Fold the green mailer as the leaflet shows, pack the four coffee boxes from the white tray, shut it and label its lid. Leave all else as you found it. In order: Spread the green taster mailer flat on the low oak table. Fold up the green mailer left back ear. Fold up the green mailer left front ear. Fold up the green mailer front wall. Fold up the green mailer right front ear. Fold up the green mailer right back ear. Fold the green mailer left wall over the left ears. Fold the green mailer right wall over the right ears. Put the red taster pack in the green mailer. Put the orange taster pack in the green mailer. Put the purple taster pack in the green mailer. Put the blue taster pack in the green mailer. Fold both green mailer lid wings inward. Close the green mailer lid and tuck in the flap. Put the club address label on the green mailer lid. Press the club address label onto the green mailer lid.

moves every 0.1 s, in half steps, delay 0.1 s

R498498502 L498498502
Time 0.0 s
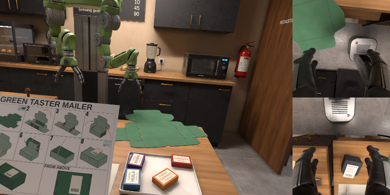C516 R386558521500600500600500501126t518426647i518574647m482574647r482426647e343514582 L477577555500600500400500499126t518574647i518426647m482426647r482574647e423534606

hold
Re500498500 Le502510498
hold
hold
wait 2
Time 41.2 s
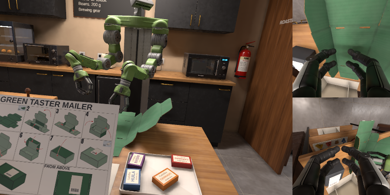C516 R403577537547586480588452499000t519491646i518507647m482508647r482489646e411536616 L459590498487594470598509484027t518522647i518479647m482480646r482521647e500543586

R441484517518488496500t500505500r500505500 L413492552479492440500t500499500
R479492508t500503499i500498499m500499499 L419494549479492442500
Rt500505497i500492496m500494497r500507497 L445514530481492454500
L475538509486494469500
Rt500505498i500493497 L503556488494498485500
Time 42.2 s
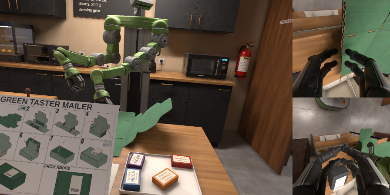C516 R395576539549586489587450500000t519493647i518506647m482505646r482493647e406530611 L446601502532584456592461493016t518516647i518484647m482483647r482517647e477530586

Lt500495500i500506500m500505500r500495500
Lt500495500i500506500m500506500r500495500
Rr500504498 Lt500495500i500506500m500506500r500495500
Rt500503499i500495498 Lt500495500i500506500m500506500r500495500
Lt500495500m500506500r500495500
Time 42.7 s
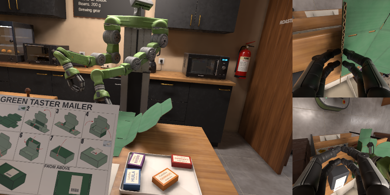C516 R395576539550586489587450500000t519493647i518506647m482505646r482492647e406530611 L446601502531584456592462493001t518509647i518492648m482491647r482509647e477531586

Lt500500499i500501499m500502500r500495500
Rt500503498m500496498 Lt500491496i500514493m500513494r500488495
Lt500483491i500526485m500524486r500477487
Lt500477486i500533478m500532478r500470479
Lt500478487i500532479r500470480
Lm500531480r500471481
hold
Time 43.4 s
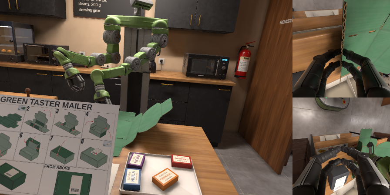C516 R395576539550586489587450500000t519493646i518506647m482505646r482492646e406530611 L446601502531584456592462493000t518507646i518494646m482494646r482506646e477531586

Rr500504498
Rt500503499i500496498
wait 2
Rt500502498 L504496504
R504498504 L505494506
hold
R504498504m500497498r500504498
Rt500503499
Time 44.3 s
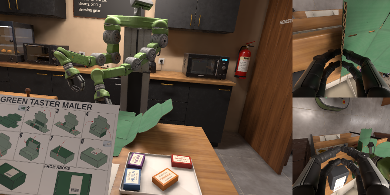C516 R395576540549586489587450500000t519492646i518505646m482505646r482492646e406530611 L446601502531584456592462493000t518507646i518494646m482494646r482506646e478532586

hold
L505498506e498482500
L513498511498504500500
R502498502500500500500 L524498519498510500500
L542502530500516500500
L552498536500520500500
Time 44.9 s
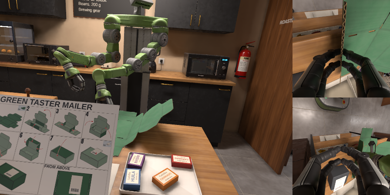C516 R395576540550586489587450500000t519492646i518505646m482505646r482492646e406529611 L449601505529584454592462488000t518507646i518494646m482494646r482506646e484539592

L563500543500526500500
L572498548498530500500
L580498551498534498500
L582498553500536498500
L582500549500536498500
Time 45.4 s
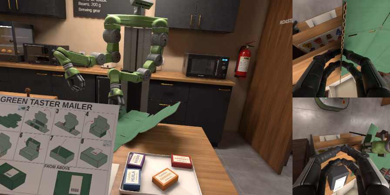C516 R395576540550586490587450500000t519492646i518505646m482505646r482492646e406529611 L464601515518584448587462468000t518507646i518494646m482494646r482506646e501555608

Rr500503498 L582500545500538500500
Rt500502499 L579500541500538500500
L579500537498536500500
L574500534498536500500
L570498530500536500500
